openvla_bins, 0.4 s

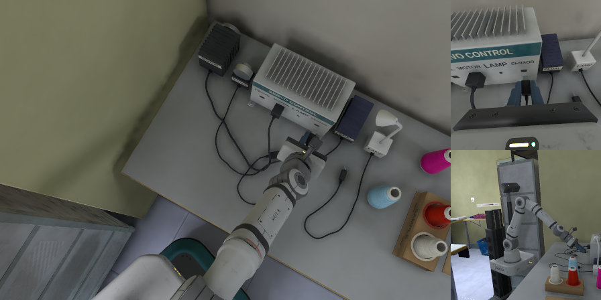R 228 -29 1076, 39 -50 77, 87 48 -12, 18. Base. Camera 1120, 0 -22 -98

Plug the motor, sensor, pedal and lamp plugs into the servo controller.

129 124 129 128 129 126 0 128 128 128
